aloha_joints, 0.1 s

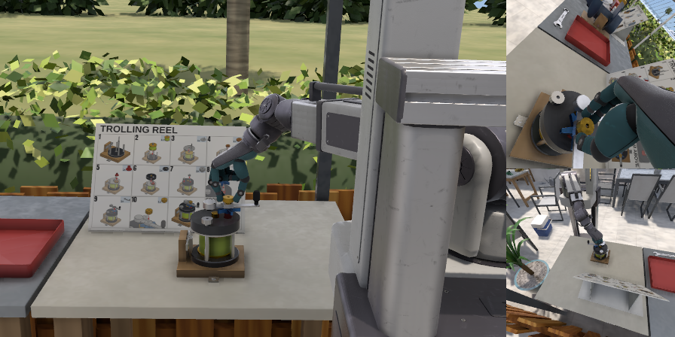R joints -33 86 76 28 -61 -54, 526 410 175, 1 -1 -100, 21 98 -1, 21, tips 15 27 122, 24 64 123, 6 63 123, -9 31 79, -18 33 70. Torso joints 697. Base. Camera -727 331 621, 96 2 -29, 3 -100 3
[-0.571, 1.498, 0.076, 0.495, -1.072, -0.938, 0.23, 0.015, 0.027, 0.122, 0.024, 0.064, 0.123, 0.006, 0.063, 0.123, -0.009, 0.031, 0.079, -0.018, 0.033, 0.070, 0.697, 0.000, 0.000, 0.000]

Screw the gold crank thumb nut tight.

[-0.645, 1.492, 0.045, 0.192, -0.874, -0.323, 0.04, 0.017, 0.051, 0.114, 0.022, 0.055, 0.121, 0.005, 0.056, 0.119, -0.009, 0.030, 0.075, -0.017, 0.032, 0.067, 0.697, 0.000, 0.000, 0.000]
